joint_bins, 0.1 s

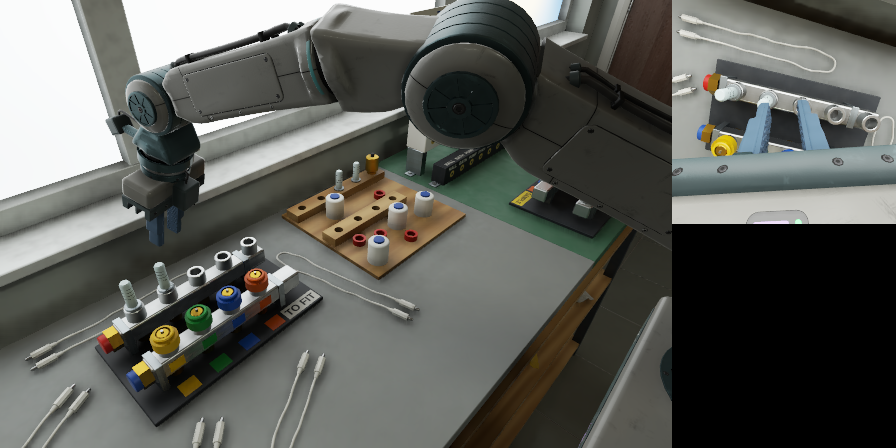R joints -31 60 -15 49 15 56 -2, 748 309 183, 27 10 -96, 34 -94 0, 27. Torso joints 555. Base. Camera 189 502 571, 57 -58 -58, -71 -70 0

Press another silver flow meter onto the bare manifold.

135 122 128 137 128 124 123 62 128 128 128 128
